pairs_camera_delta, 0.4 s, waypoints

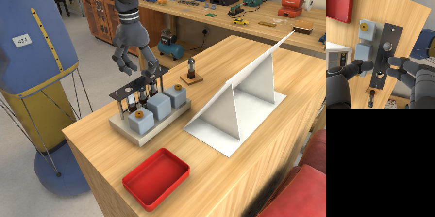R -85 -120 787, 7 77 63, -84 -29 46, 32, tips 0 -28 159, 15 27 160, -15 26 160. Camera 593, -7 -77 -63

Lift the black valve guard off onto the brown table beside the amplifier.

position x=+2 y=+16 z=+35 rotation rx=+1.4 ry=+7.6 rz=+6.5 grip=+1 thumb thumb_x=+0 thumb_y=+0 thumb_z=+0 index index_x=+0 index_y=+0 index_z=+0 middle middle_x=+0 middle_y=+0 middle_z=+0
